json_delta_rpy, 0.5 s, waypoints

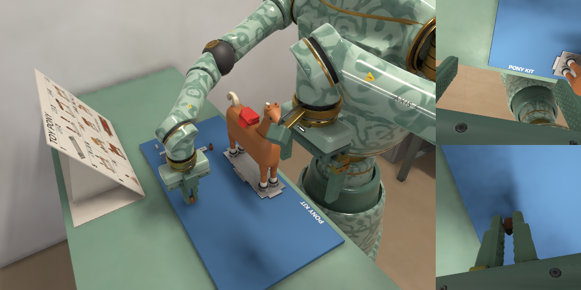R 589 10 38, -1 0 -100, -100 1 1, 11. L 445 254 253, 0 0 -100, -2 -100 0, 110. Base. Camera 740 539 657, -32 -70 -64, -87 48 -8

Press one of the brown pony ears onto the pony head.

{"right": {"position": {"x": -49.5, "y": 19.3, "z": 155.6}, "rotation": {"roll": 0.2, "pitch": 0.0, "yaw": 21.1}, "grip": 0.00}, "left": {"position": {"x": -0.1, "y": -0.2, "z": 0.2}, "rotation": {"roll": 0.0, "pitch": 0.1, "yaw": 0.0}}}
